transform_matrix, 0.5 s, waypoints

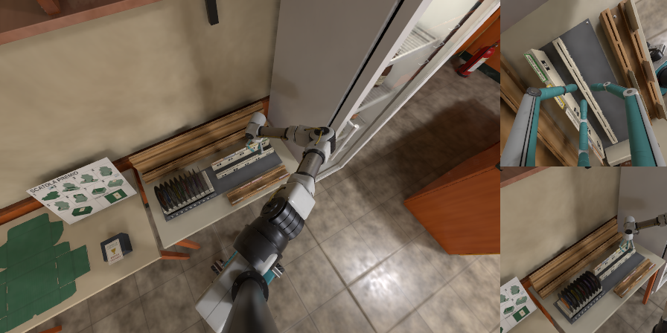R 415 -578 138, -3 0 -100, -20 98 1, 32, tips 0 -22 200, 20 11 200, -20 11 199. Base. Head -49 64. Camera 14 -60 1269, 29 -32 -90, -75 -66 0
matrix: -0.979 -0.201 -0.031 0.415 -0.202 0.979 -0.001 -0.578 0.030 0.006 -1.000 0.138; gripper: 0.032; thumb: 0.000 -0.022 0.200; index: 0.020 0.011 0.200; middle: -0.020 0.011 0.199
base: 0.000 0.000 0.000
head: -0.850 1.121

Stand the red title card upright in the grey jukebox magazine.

matrix: -0.985 -0.173 -0.003 0.341 -0.173 0.985 0.002 -0.385 0.003 0.003 -1.000 0.099; middle: -0.019 0.011 0.199
head: -0.848 1.121
